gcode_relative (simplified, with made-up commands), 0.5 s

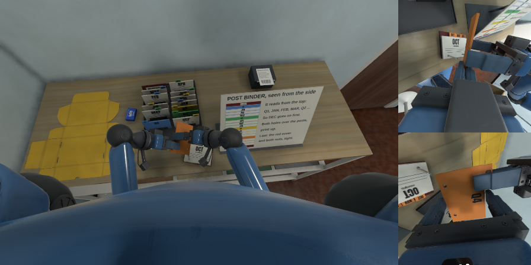R 369 59 166, 26 73 -64, -11 68 73, 94. L 333 94 177, 12 -67 -73, -26 -73 63, 7. Base. Head 0 66. Camera 90 0 855, 41 0 -91, 0 -100 0

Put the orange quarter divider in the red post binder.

T1 G91 G1 X0.4 Y0.9 Z-0.3 A-0.2 B0.2 C0.1 S79.0
T2 G91 G1 X0.0 Y0.0 Z0.0 A0.0 B0.0 C0.0 S0.0
